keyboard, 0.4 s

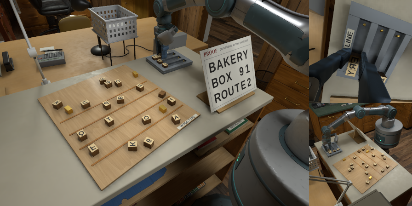R 66 479 949, 6 100 3, 56 -1 -83, 26. Base. Camera 514, 2 66 75, 100 -3 0

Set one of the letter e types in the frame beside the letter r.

> z15
